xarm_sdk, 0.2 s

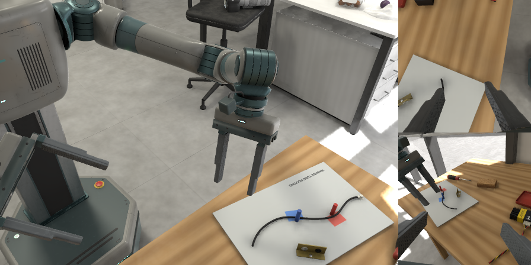R 620 -91 238, 64 62 -45, 54 -79 -31, 128. L 727 191 142, 14 -31 -94, -97 -25 -6, 70. Camera 1020 -216 710, -54 54 -65, 71 71 0
right.set_servo_cartesian([619.8, -90.5, 238.2, -145.6, -56.9, 4.5])
right.set_gripper_position(850)
left.set_servo_cartesian([726.8, 190.8, 141.9, -176.1, -19.8, -77.1])
left.set_gripper_position(465)

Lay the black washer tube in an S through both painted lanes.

right.set_servo_cartesian([619.9, -90.5, 238.3, -145.6, -56.9, 4.5])
left.set_servo_cartesian([725.0, 190.5, 143.2, -176.6, -19.9, -77.1])
